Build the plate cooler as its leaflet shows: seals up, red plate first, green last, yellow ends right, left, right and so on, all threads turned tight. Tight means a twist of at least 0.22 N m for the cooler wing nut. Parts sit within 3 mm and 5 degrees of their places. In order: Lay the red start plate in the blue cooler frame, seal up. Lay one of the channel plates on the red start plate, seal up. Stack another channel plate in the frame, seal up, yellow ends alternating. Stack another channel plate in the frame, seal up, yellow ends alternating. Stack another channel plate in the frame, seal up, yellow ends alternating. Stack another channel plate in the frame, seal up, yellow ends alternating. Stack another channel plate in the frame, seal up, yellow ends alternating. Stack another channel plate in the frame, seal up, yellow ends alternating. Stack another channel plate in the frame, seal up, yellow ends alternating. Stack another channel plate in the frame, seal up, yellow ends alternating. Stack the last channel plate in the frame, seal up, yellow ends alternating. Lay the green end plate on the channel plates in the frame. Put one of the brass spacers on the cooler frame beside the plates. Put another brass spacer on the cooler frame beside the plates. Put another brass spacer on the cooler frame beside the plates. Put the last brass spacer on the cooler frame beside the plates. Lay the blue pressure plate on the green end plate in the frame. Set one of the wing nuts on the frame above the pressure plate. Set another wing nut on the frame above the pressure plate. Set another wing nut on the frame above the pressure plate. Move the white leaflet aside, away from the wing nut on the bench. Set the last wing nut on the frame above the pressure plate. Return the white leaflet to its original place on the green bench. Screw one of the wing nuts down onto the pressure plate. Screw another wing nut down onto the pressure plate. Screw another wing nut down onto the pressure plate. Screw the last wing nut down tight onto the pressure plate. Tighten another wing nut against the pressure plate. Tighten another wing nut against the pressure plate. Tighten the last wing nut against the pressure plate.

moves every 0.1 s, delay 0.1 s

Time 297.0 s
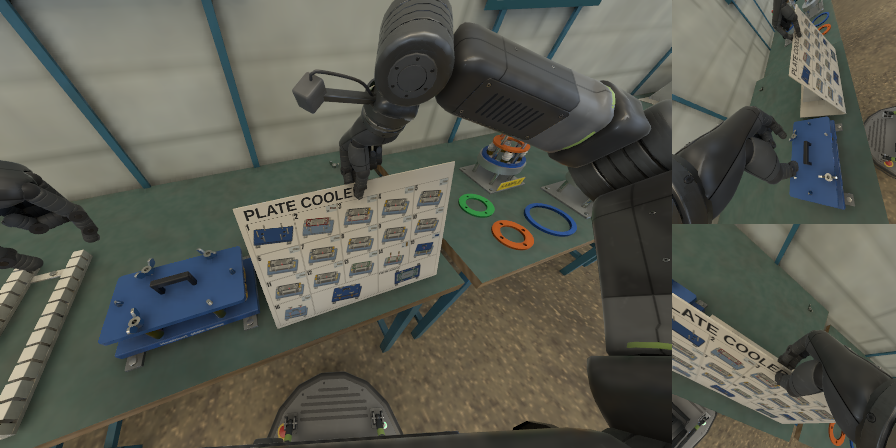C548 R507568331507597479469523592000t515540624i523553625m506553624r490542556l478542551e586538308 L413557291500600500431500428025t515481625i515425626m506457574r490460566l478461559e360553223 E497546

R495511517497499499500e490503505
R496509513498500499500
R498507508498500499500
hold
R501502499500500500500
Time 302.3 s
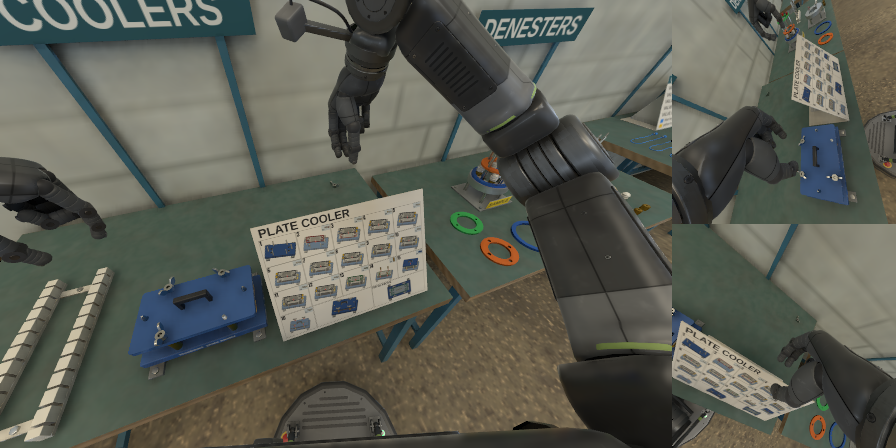C546 R503554345509596475469527591035t514521624i523572626m506572625r490540566l479539560e571543316 L413557295500600500431500428025t515481625i515425626m506457574r490460566l478461559e361549224 E497546

hold
hold
hold
hold
R510502495500499501500e513500497 L499504506500498500500t500502500i500499500
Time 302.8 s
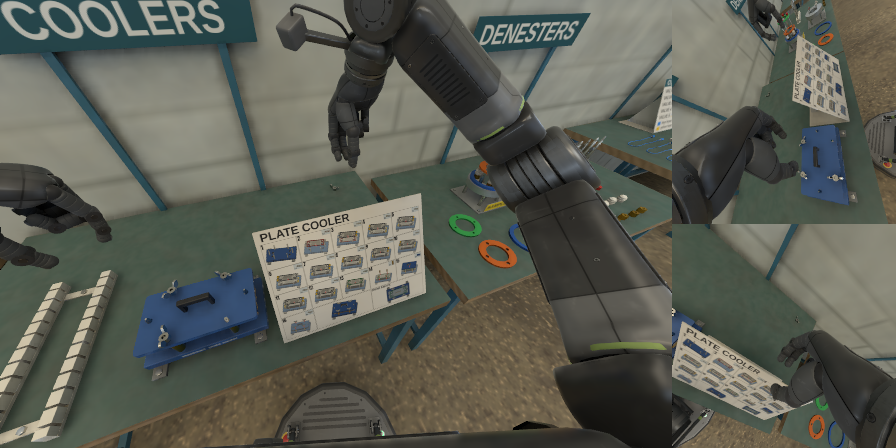C546 R503555345509596475469527591035t514521624i523572626m506572625r490540566l479539560e570546316 L413558295500600500431500428025t515481625i515425626m506457574r490460566l478461559e361548222 E497546

R520505489501497501500e528498493 L496510514500496501500
R535509481503494501500e550494484 L493518525500493501500
R546512474504491502500e567489472 L490525534500490500500
R553515469504490503500e571499464 L487531540500488500500
R554515467504490503500e564513461 L486533542501488500500
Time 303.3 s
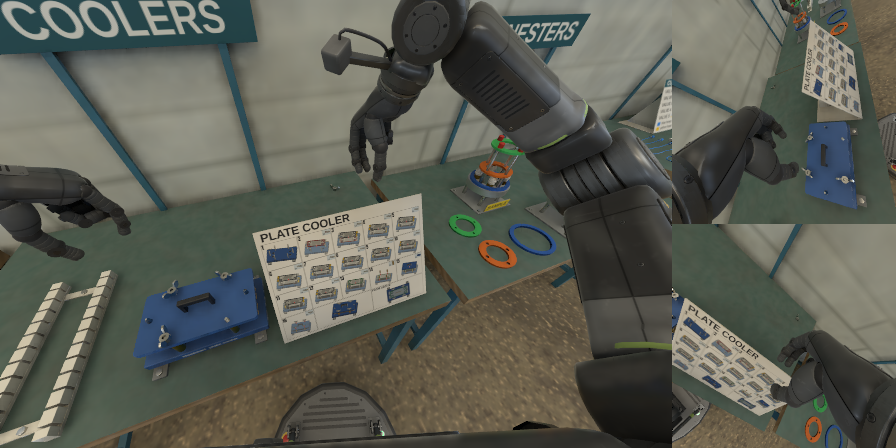C546 R516559338509597480461522589035t514521624i523572626m506572625r490540566l479539560e590544309 L410566305500600499439500421027t515483625i515424626m506457574r490460566l478461559e361549225 E497546

R553516468504490503500e558519456 L485534543501488501500
R553516468504489503500e557520447 L484535545501487501500
R554516468504489503500 L484534545501487501500
R555516468504490503500 L485533544501487501500
R555516468504490503500 L485534544501487501500
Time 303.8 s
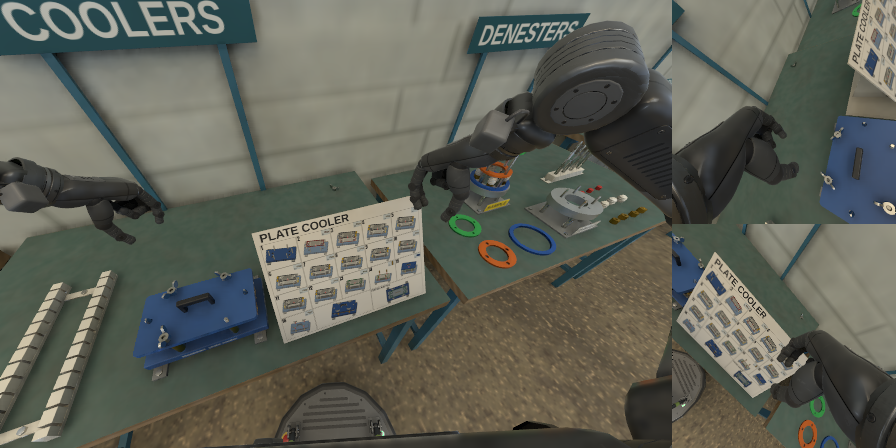C546 R547569320506599491442511580035t514521624i523572626m506572625r490540566l479539560e626554274 L400587331500600499460500408028t515483625i515424626m506457574r490460566l478461559e360558242 E497546

R554516468504490504500 L485534544501487500500
R553515469503490504500 L484534545501487500500
R550514471503490503500 L484534545500487501500
R537511479503493502500 L484534545500487501500
R525507487502496502500 L483535546501487501500
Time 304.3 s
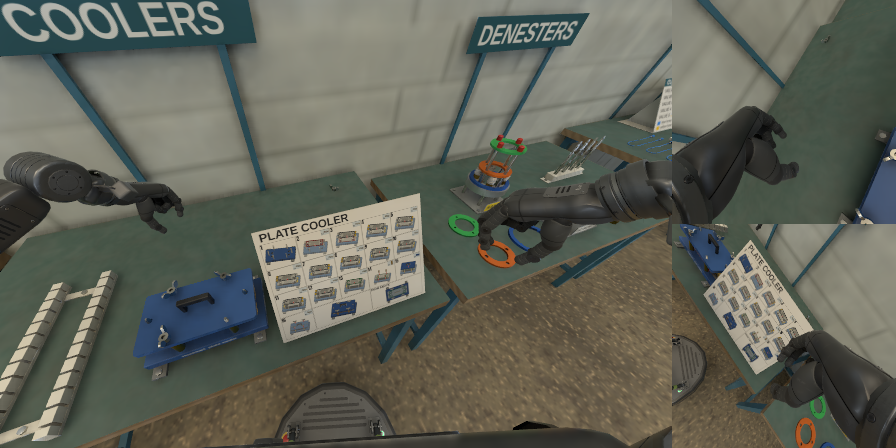C546 R571577305501600498429503570035t514521624i523572626m506572625r490540566l479539560e634549232 L393604353501600499480499402028t515483625i515424626m506457574r490460566l478461559e364568257 E497546

R513503495500497501500 L483535546501487501500
L484534545501487501500
L485533545501487501500
L486530541501489501500
L490522530501492501500
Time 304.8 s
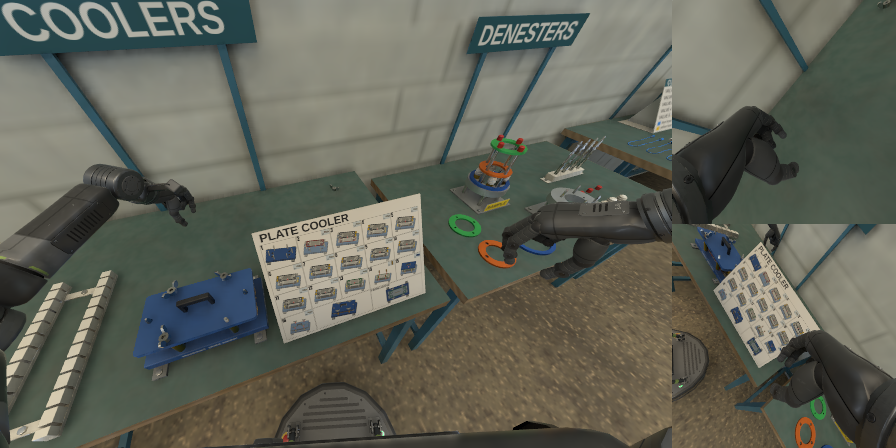C546 R578579301500600499426500567035t514521624i523572626m506572625r490540566l479539560e633546220 L385622376500600499504499400028t515483625i515424626m506457574r490460566l478461559e376578275 E497546

L493514519501494501500
L496506509
hold
hold
hold
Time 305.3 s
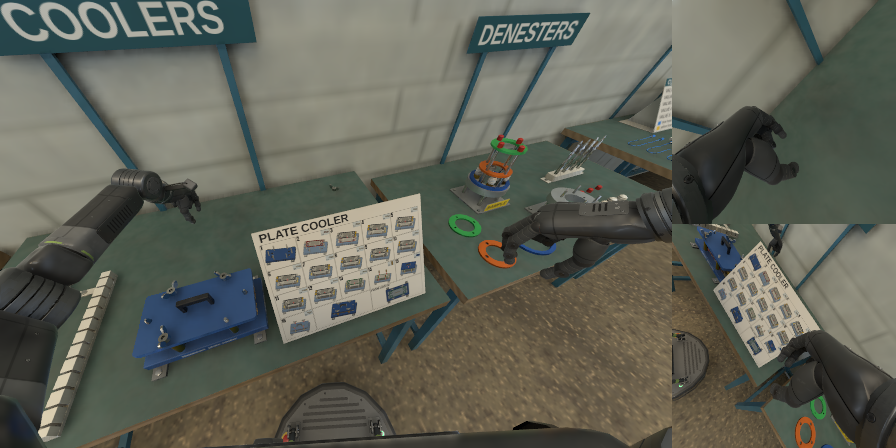C546 R578579301500600499426500567035t514521624i523572626m506572625r490540566l479539560e633546221 L382630386500600500512500401028t515483625i515424626m506457574r490460566l478461559e383580283 E497546

L499499500
hold
R499499499
hold
hold
hold
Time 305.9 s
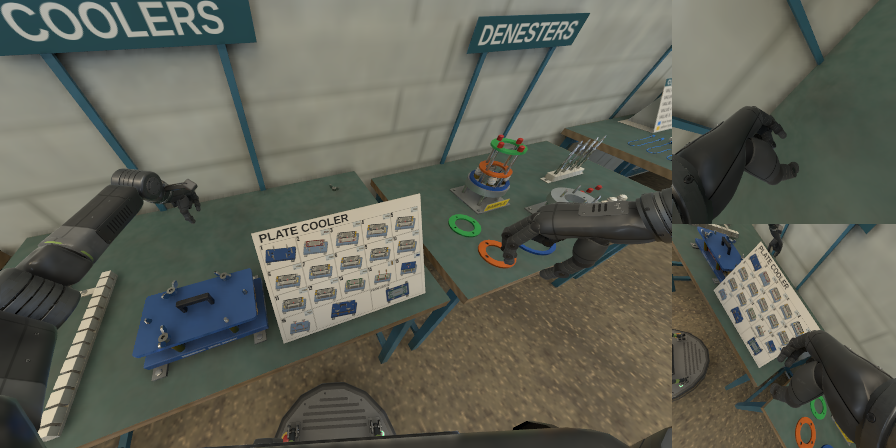C546 R578579301500600499426500567035t514521624i523572626m506572625r490540566l479539560e633546221 L381629386500600500512500401028t515483625i515424626m506457574r490460566l478461559e383580284 E497546

B501500497
B505500488
B509500474
B514499460
B518499449
R500500503 B522498439
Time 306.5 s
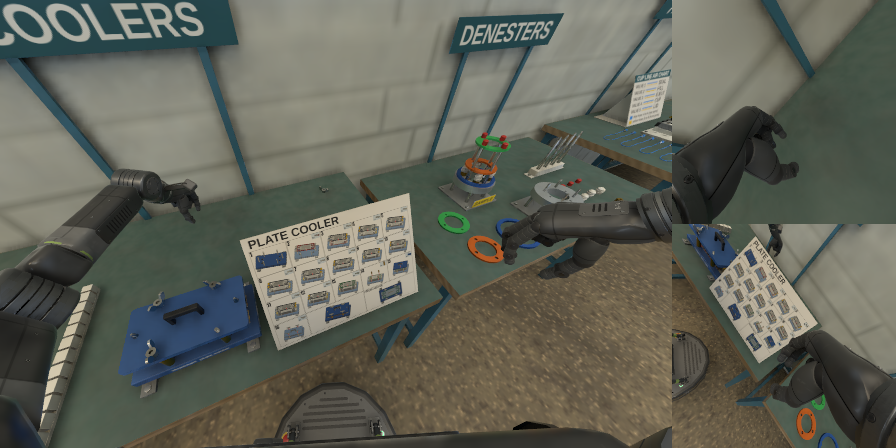C546 R578579301500600499426500567035t514521624i523572626m506572625r490540566l479539560e633546221 L381629386500600500512500401028t515483625i515424626m506457574r490460566l478461559e383580284 E497546

B525498432
B526498428
B526498426
B526498427
B525498431
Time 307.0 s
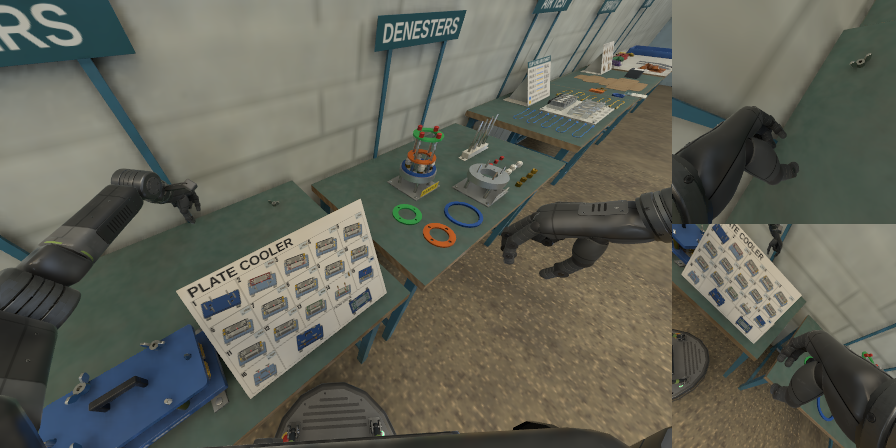C546 R578579301500600499426500567035t514521624i523572626m506572625r490540566l479539560e633546221 L382630386500600500512500401028t515483625i515424626m506457574r490460566l478461559e383580283 E497546

B522498437
B519498445
B516499456
B512499468
B507500481
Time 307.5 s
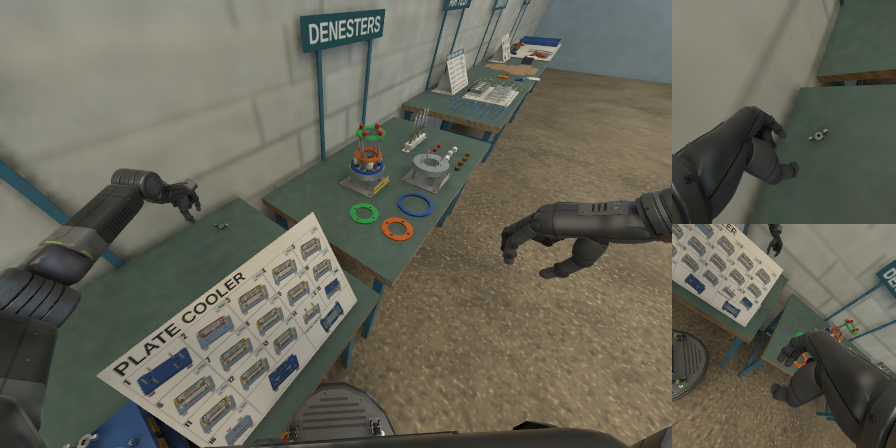C546 R578579301500600499426500567035t514521624i523572626m506572625r490540566l479539560e633546220 L382630385500600500512500401028t515483625i515424626m506457574r490460566l478461559e383580283 E497546

hold
hold
hold
hold
hold
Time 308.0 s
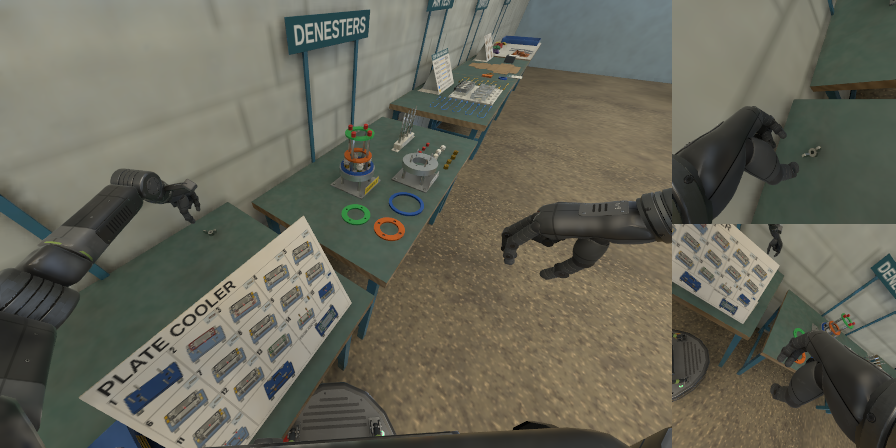C546 R578579301500600499426500567035t514521624i523572626m506572625r490540566l479539560e633546221 L381629386500600500512500401028t515483625i515424626m506457574r490460566l478461559e383580284 E497546

hold
hold
hold
hold
Le497493500
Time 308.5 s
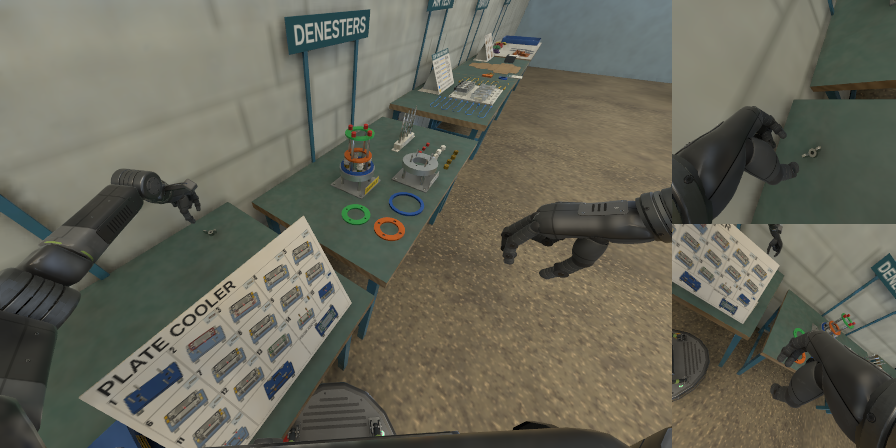C546 R578579301500600499426500567035t514521624i523572626m506572625r490540566l479539560e633546221 L381629386500600500512500401028t515483625i515424626m506457574r490460566l478461559e383580284 E497546

Le495487500
Le494484500
Le495484501
Le496485502
Le497484502
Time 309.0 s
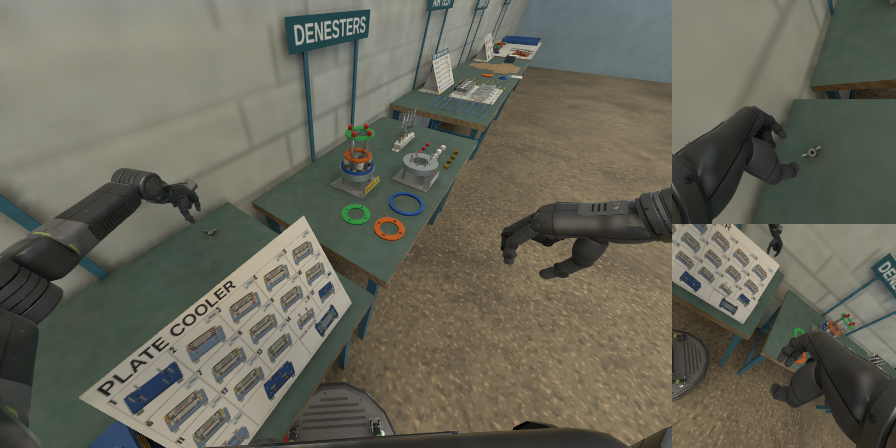C546 R578579301500600499426500567035t514521624i523572626m506572625r490540566l479539560e633546221 L381630386499600500512500401028t515483625i515424626m506457574r490460566l478461559e381574284 E497546

Le497482501
Le498483503
Le499484503
Le500484503
Le501484505
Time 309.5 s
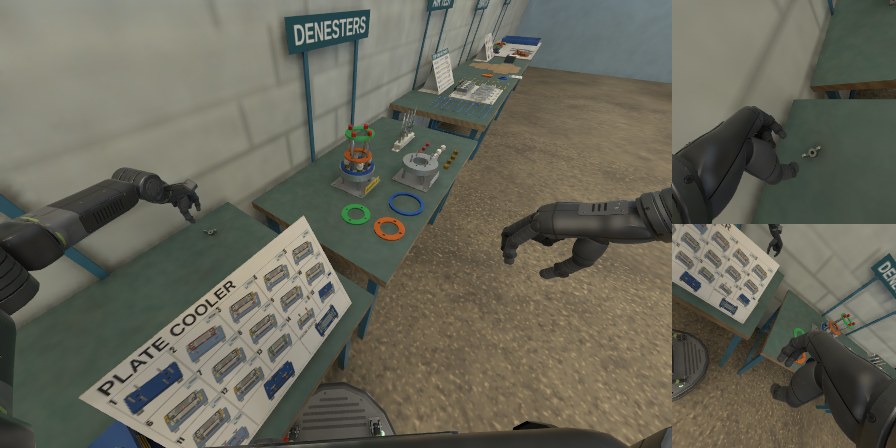C546 R578579301500600499426500567035t514521624i523572626m506572625r490540566l479539560e633546221 L381629386500600500512500401028t515483625i515424626m506457574r490460566l478461559e380565285 E497546

Le502483505
Le502485503
Le503485505
Le504485505
Le504487505
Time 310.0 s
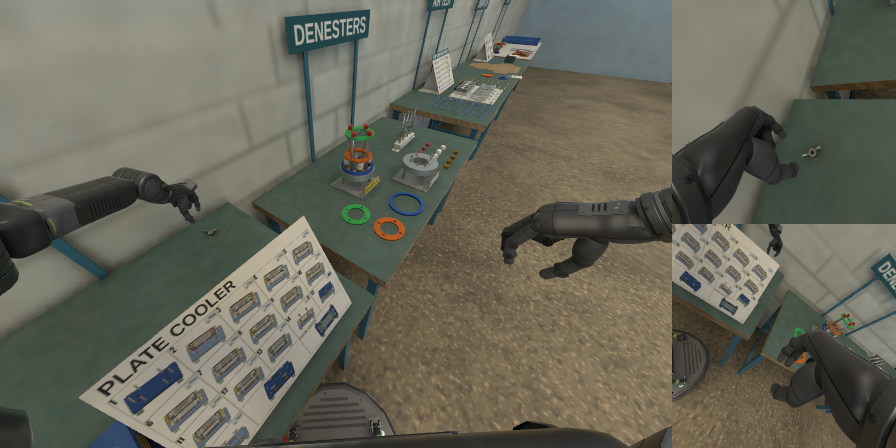C546 R578579301500600499426500567035t514521624i523572626m506572625r490540566l479539560e633546221 L381629386500600500512500401028t515483625i515424626m506457574r490460566l478461559e381557287 E497546

hold
hold
hold
L501506500
L502514501
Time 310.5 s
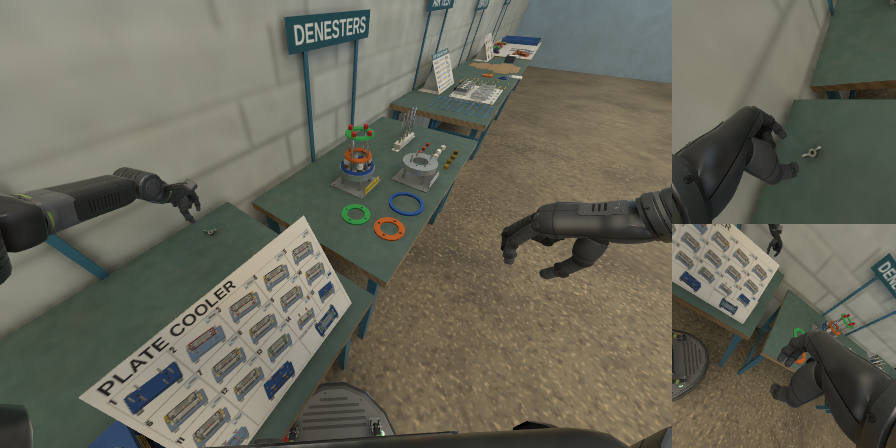C546 R578579301500600499426500567035t514521624i523572626m506572625r490540566l479539560e633546221 L381630386500600500512500401028t515483625i515424626m506457574r490460566l478461559e382554288 E497546

L504525503500501500500
L506532504
L505529503
L503519502
L501508501
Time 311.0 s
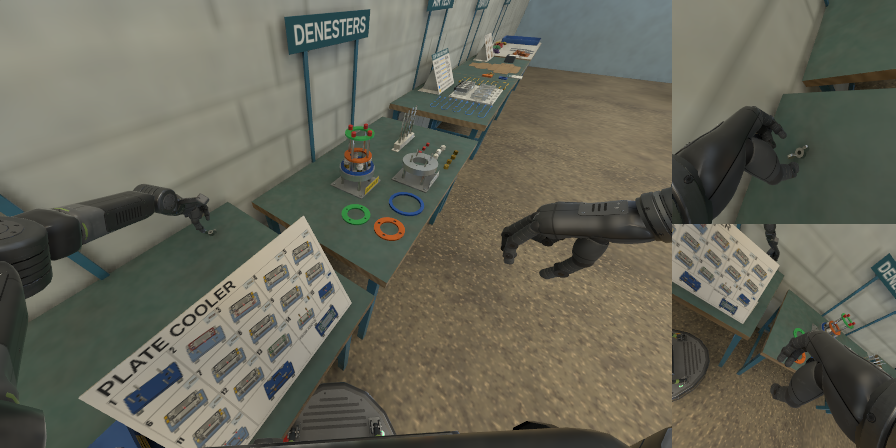C546 R578579301500600499426500567035t514521624i523572626m506572625r490540566l479539560e633546221 L384643387500600500511500401028t515483625i515424626m506457574r490460566l478461559e386562292 E497546

hold
hold
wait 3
L499500500
hold
L499499500
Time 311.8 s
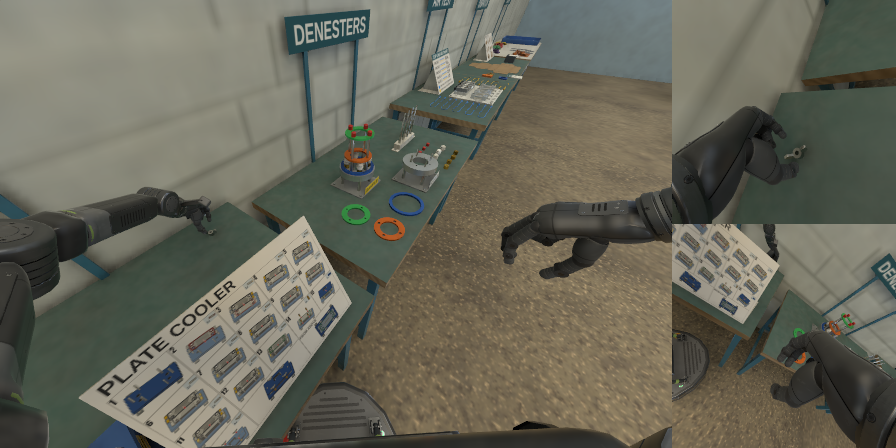C546 R578579301500600499426500567035t514521624i523572626m506572625r490540566l479539560e633546221 L384645388500600500512500401028t515483625i515424626m506457574r490460566l478461559e387564292 E497546

hold
hold
L500505499500502499500
L500511498500504499500
L500517498500503500500
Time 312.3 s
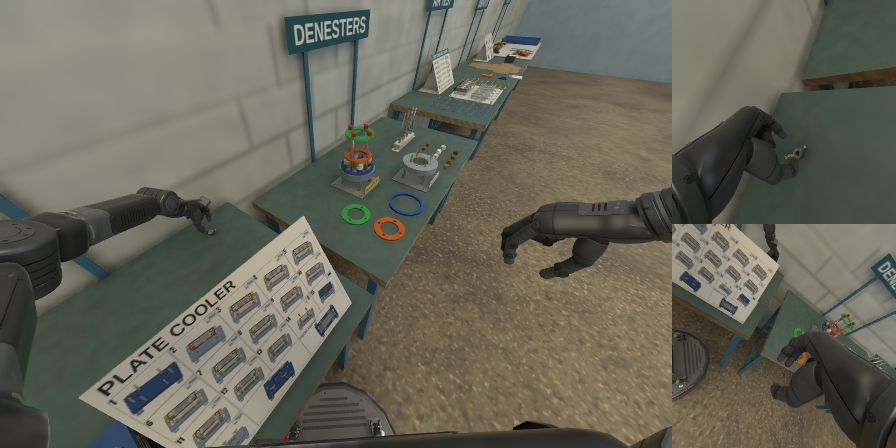C546 R578579301500600499426500567035t514521624i523572626m506572625r490540566l479539560e633546221 L384645388500600500510500401028t515483625i515424626m506457574r490460566l478461559e387565293 E497546

L500518499
L500515500
L500510500
L500506500
hold
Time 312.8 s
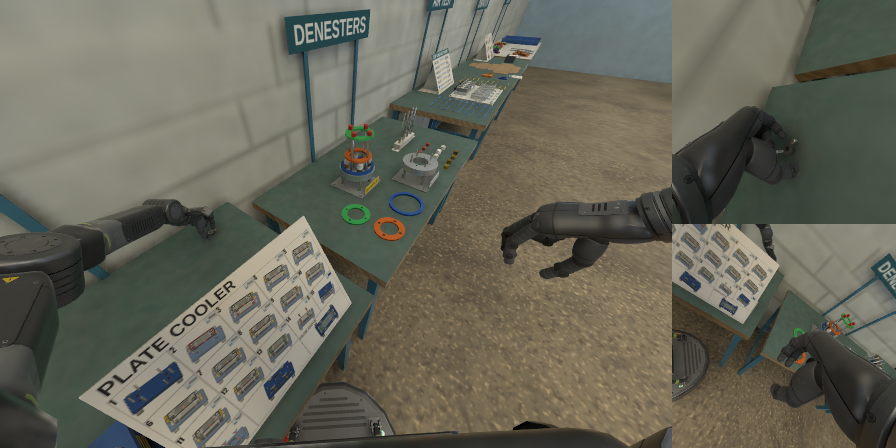C546 R578579301500600499426500567035t514521624i523572626m506572625r490540566l479539560e633546221 L384654387500600500508500400027t515483625i515425626m506457574r490460566l478461559e390572293 E497546

L500501499i500499500
hold
Lt500496500i500504500
Lt500494500i500506500
hold
Lt500495500i500507500
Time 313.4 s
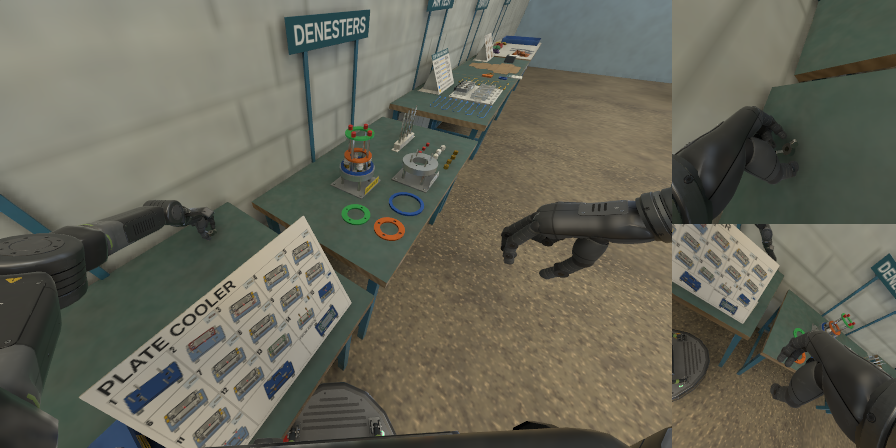C546 R578579301500600499426500567035t514521624i523572626m506572625r490540566l479539560e633546221 L384654388500600500508500400024t515480625i515426626m506457574r490460566l478461559e390572293 E497546

Lt500495500i500507500
Li500507500
Lt500495500i500508499
Lt500495500i501509499
Lt500495500i501508500
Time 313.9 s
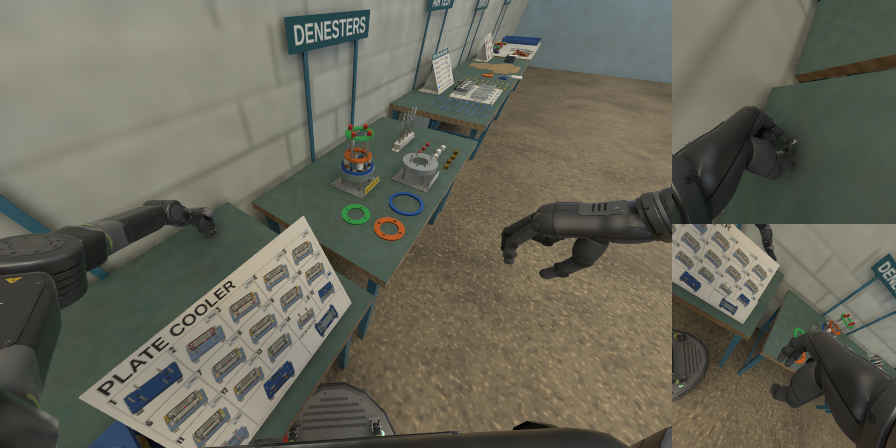C546 R578579301500600499426500567035t514521624i523572626m506572625r490540566l479539560e633546221 L384654388500600500508500400013t515473625i515433626m506457574r490460566l478461559e390572293 E497546

Lt500495500i501506500
Lt500497500i500501500
Lt500495499i500506498m500500499
Lt500491497i501510496m500500497r500500498l501499498
Lt501488496i502514495r500500497
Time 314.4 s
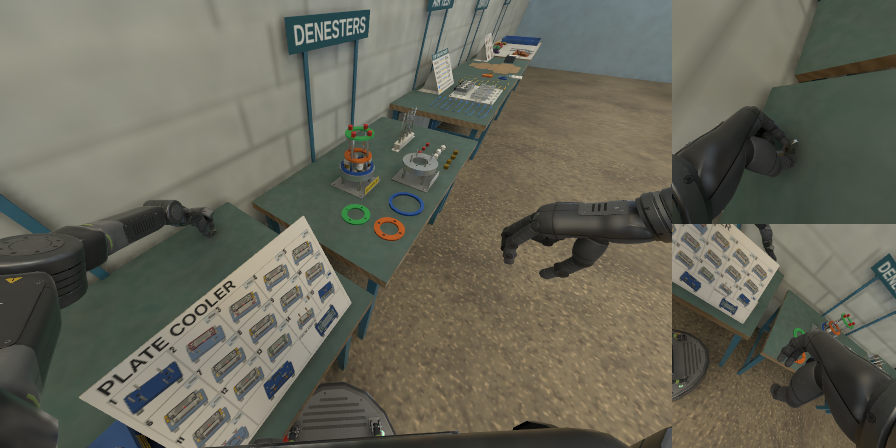C546 R578579301500600499426500567035t514521624i523572626m506572625r490540566l479539560e633546221 L384654388500600500508500400007t515469625i515439626m506456574r490460565l479461559e390572293 E497546

Li502512496m500500497l501499497
Lt501487496i502512496m500500497r500500497
Lm500500497r500500497l500500498
L500497499m500500497l500500498
L500490499m500500497r500500497l500500498e496490499
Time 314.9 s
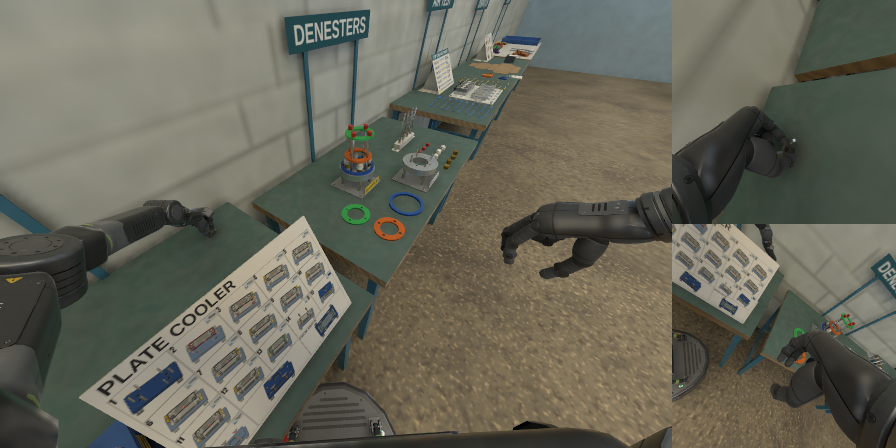C546 R578579301500600499426500567035t514521624i523572626m506572625r490540566l479539560e633546221 L384654387500600500508500400006t515469624i516440625m506456569r490460561l479460555e390572293 E497546

L499476500t501490497i502511497m500500497l500499498e492480498
L499463500t500493498i501507498m500500497r500499497l500499498e489472496
L500453499t500495499i501506499r500499499
L500446499r500498500
L500443499t501494499i501507498l500500501
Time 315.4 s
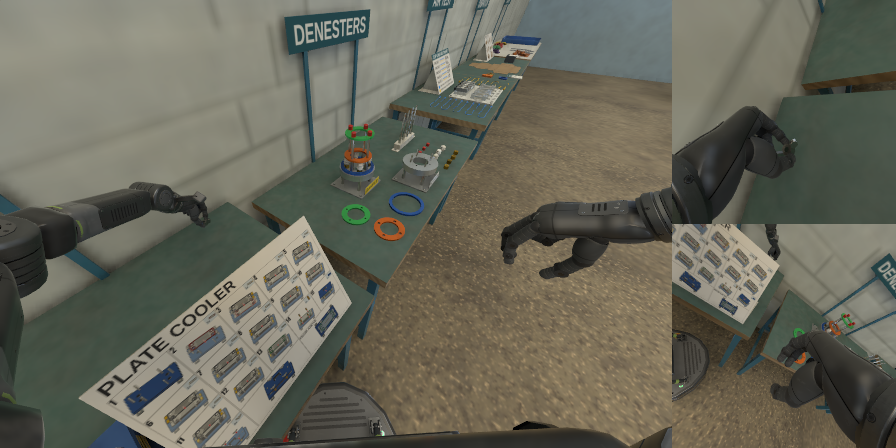C546 R578579301500600499426500567035t514521624i523572626m506572625r490540566l479539560e633546221 L384637387500600500508500400007t515469624i516440626m506456565r490459558l479459552e385561291 E497546

Re500501500 L500445500t501492498i501508497e492472491
L500458500t501490498i501509497r499500499l500499500e496478493
L500471499t500491498i501507498m500499499
L500485499t500493498i500505498
L500495500i501506498m500500501r500500501l501501501
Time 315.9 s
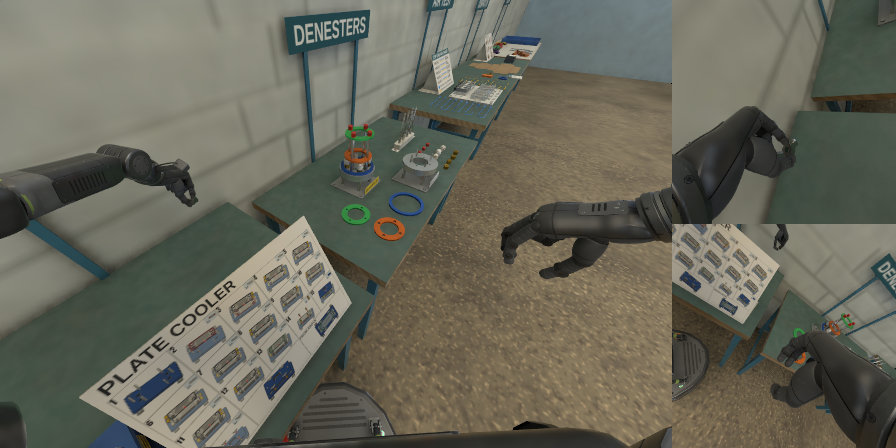C546 R578579301500600499426500567035t514521624i523572626m506572625r490540566l479539560e633546221 L383615387500600500508500400007t515469625i516440626m506455565r490458558l478458553e381548287 E497546

hold
hold
hold
B493501506
B481501516
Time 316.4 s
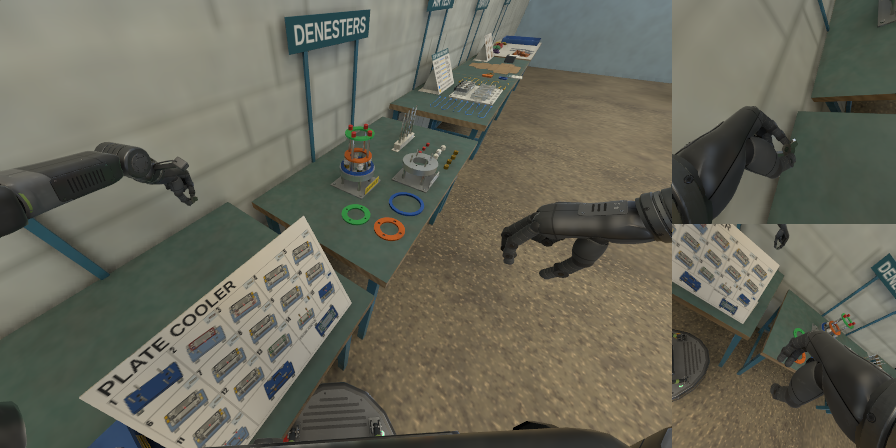C546 R578579301500600499426500567035t514521624i523572626m506572625r490540566l479539560e633546221 L384615387500600500508500400007t515469624i516440626m506456566r490458559l479459554e381548287 E497546

B467502528
B457502537
B449502543
B444502546
B444503547
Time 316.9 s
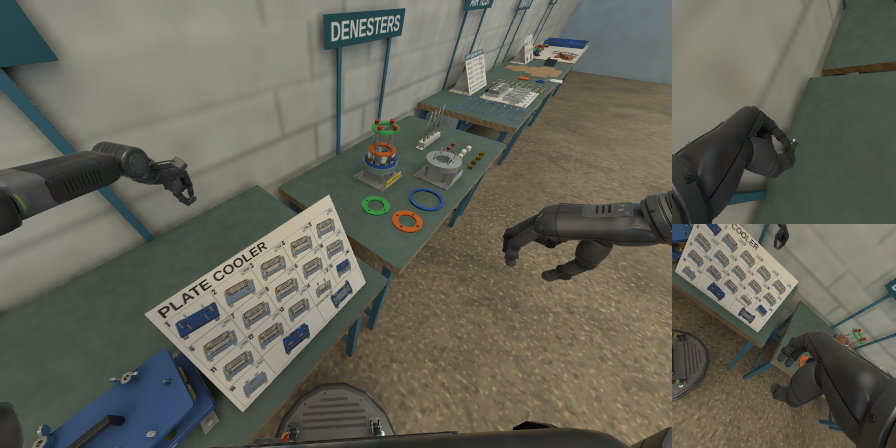C546 R578579300500600499426500567035t514521624i523572626m506572625r490540566l479539560e633546220 L384614386500600500508500400007t515469624i516440626m506456566r490458559l479459554e382547291 E497546

B449502544
B455502539
B466502529
B478501519
B491500508
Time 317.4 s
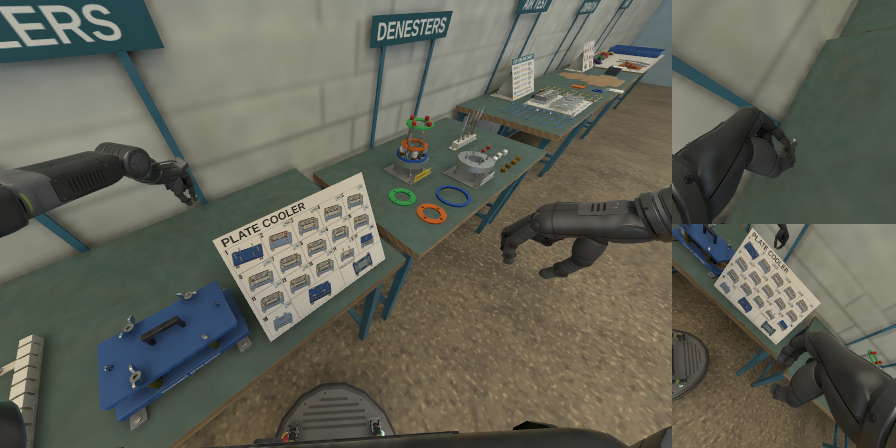C546 R578579302500600500426500567035t514521624i523572626m506572625r490540566l479539560e633546223 L384614388500600500508500400007t515469624i516440626m506456566r490458559l479459554e382548291 E497546

hold
hold
hold
hold
hold
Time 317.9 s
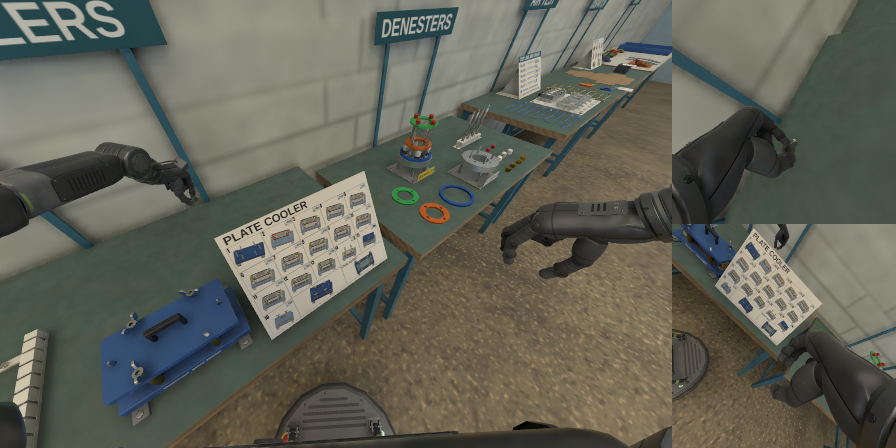C546 R578579301500600499426501567035t514521624i523572626m506572625r490540566l479539560e633546220 L384615387500600500508500400007t515469624i516440626m506456566r490458559l479459554e381548286 E497546

hold
hold
hold
hold
hold
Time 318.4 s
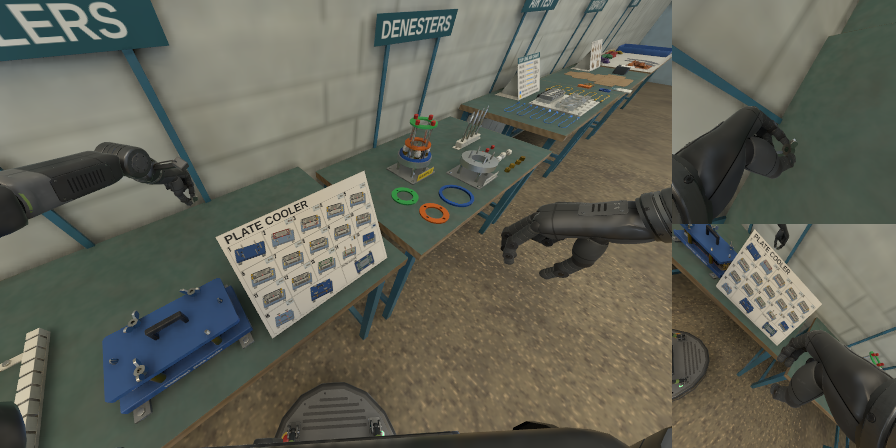C546 R578579301500600499426500567035t514521624i523572626m506572625r490540566l479539560e633546221 L384615387500600500508500400007t515469624i516440626m506456566r490458559l479459554e381548287 E497546

L503499492500506500500
L507499483500514500500
L512499470500525500500
L518500459500534500500i501507498m500500501
L521500452500540499500
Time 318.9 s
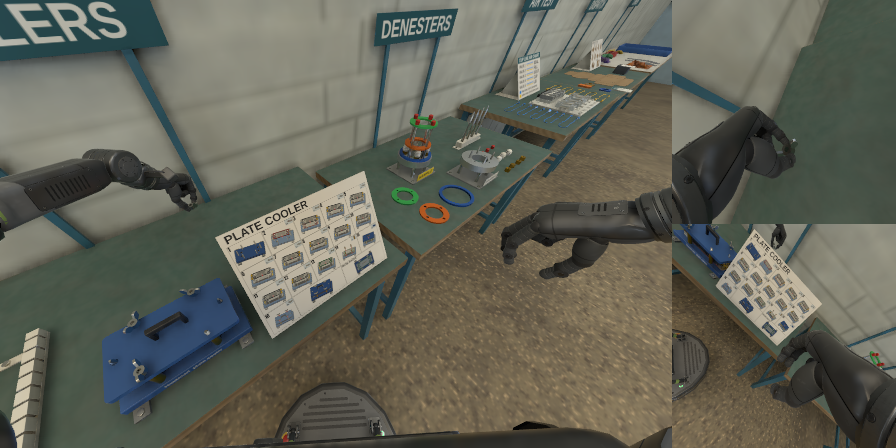C546 R578579301500600499426500567035t514521624i523572626m506572625r490540566l479539560e633546221 L389615376499600500474500403007t515469624i516440626m506456566r490458559l479459554e373550278 E497546

L522500450500543499500t501492498i501508498e482510472
L522500451500544499500t501491498i501510498m500500499r500500499l500500499e487505478
L524500450499544499500t501490498i501511497m500500497r500499498l500499498
L524500450499544499500t501489497i502512496
L523500450499544499500t501488496i502513495m500499498r500499498
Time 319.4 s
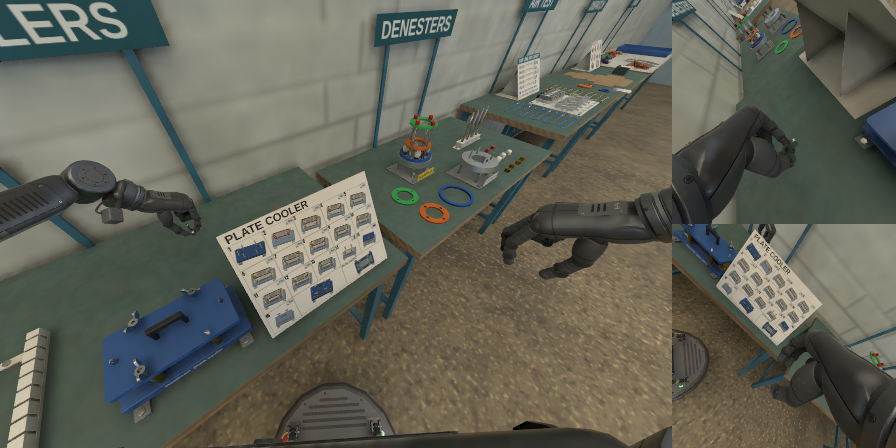C546 R578579301500600499426500567035t514521624i523572626m506572625r490540566l479539560e633546221 L401615349499600501413500451006t516469625i516440626m506456564r490457557l478459552e366554265 E497546

L523501450499544500500i502512496
L523501451499544500500m500499499l500500499
L524501450499545499500r500500499e499498499
L523500450499544499500
L523500450498544500500
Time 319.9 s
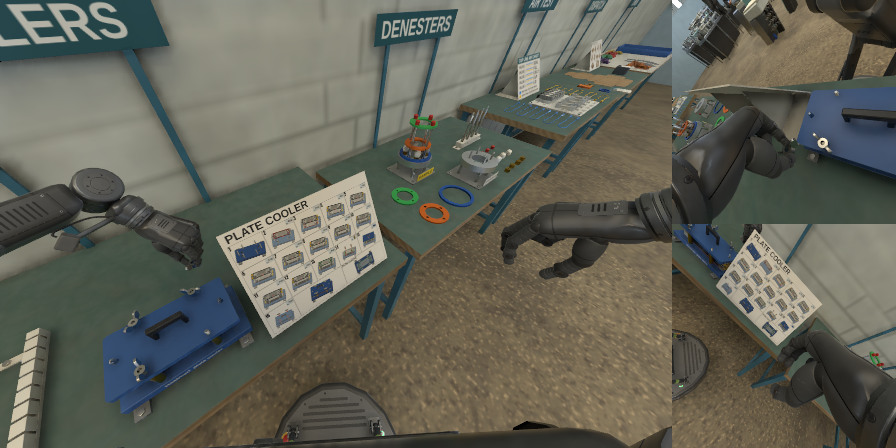C546 R578579301500600499426500567035t514521624i523572626m506572625r490540566l479539560e633546221 L412616326500600502402500522006t516469624i516440626m507455563r490457556l478458551e365555263 E497546

L523501450498543501500
L522501451499543500500
L521502453499541500500e502499506
L518506460499535500500e504500509
L513509471499526500500e504502509
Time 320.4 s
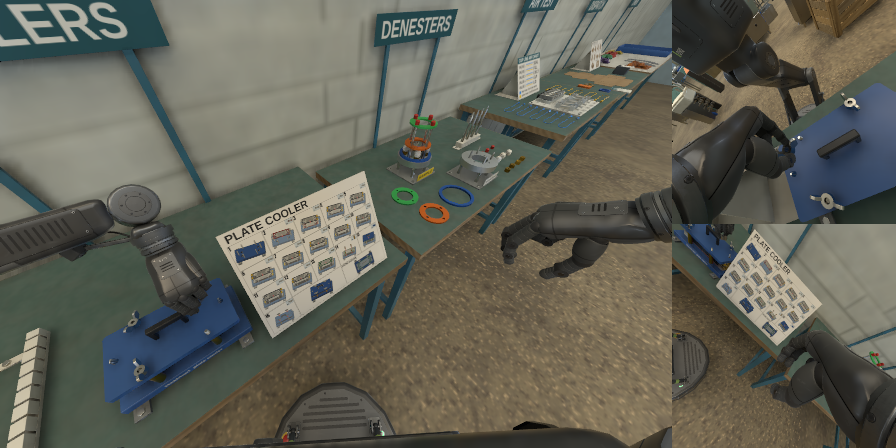C546 R578579301500600499426500567035t514521624i523572626m506572625r490540566l479539560e633546221 L423616300500600501445499584006t516469624i516440626m507455563r490457556l478458551e366555264 E497546

L507511484498515500500e504503509
L503510494499506500500t500490498i502511497
L500506499t500494499i501507498
Lt500495499i501506498m500501501r500500501l501500501
Lm500501502r500501502l501501502
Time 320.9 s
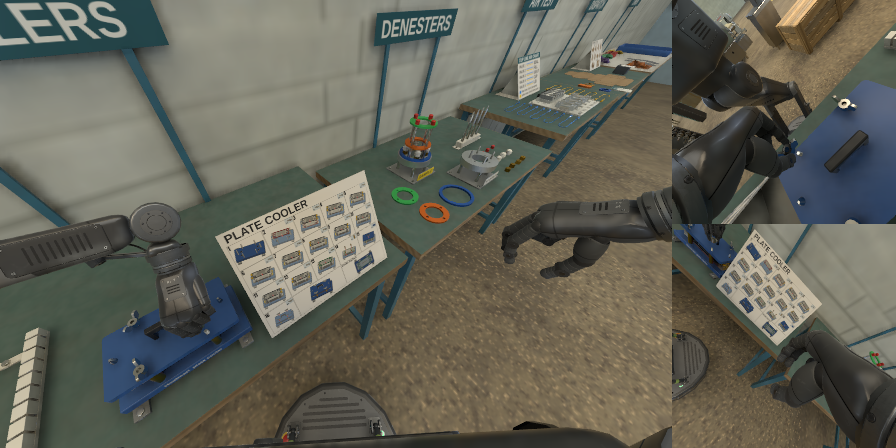C546 R578579301500600499426500567035t514521624i523572626m506572625r490540566l479539560e633546221 L426621293500600500462500593007t515470625i516440626m507455563r490457556l478458551e367556266 E497546

Lm500501503r500501503
Ll500501502
hold
L500500502
hold
hold
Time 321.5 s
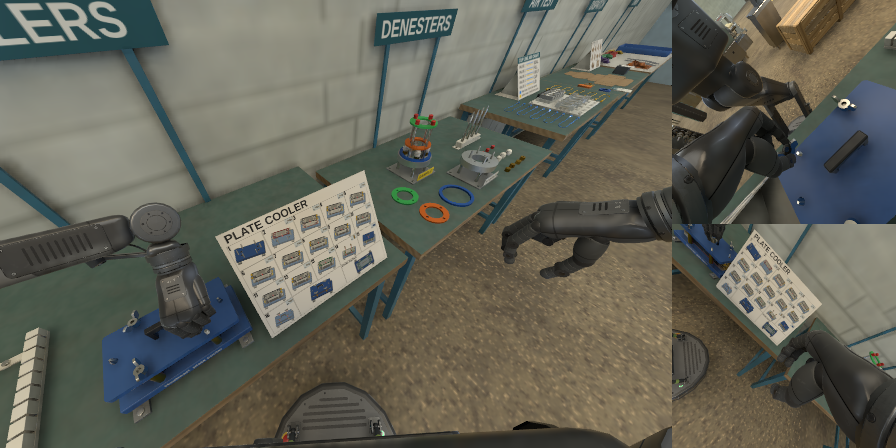C546 R578579301500600499426500567035t514521624i523572626m506572625r490540566l479539560e633546221 L426621294500600500462500593007t515470625i516440626m507456566r490458559l478460554e367556267 E497546

hold
L500503500499500500500
L500507500498500500500
L500511500497500501500
L499512500
L499511500499500500500
